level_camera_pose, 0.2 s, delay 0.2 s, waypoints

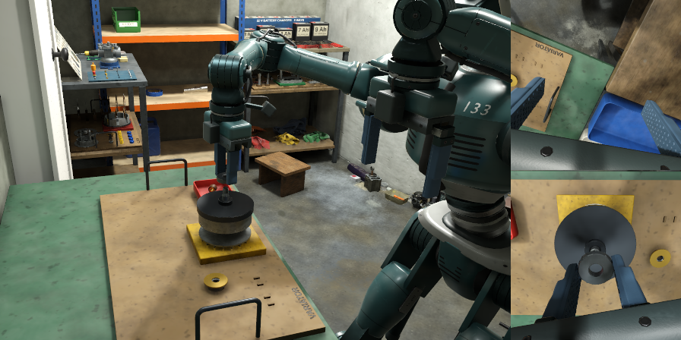R -45 422 919, -1 100 0, 53 0 -85, 36. L 206 274 627, 0 100 -1, 48 0 -88, 110. Base. Camera 599, 1 41 91, 100 -4 0
R489605480499600500553500415036 L552569407500600499548500412110 B500500500

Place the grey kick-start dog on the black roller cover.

R489610480499600500552501414000 L552568407500600500548500412110
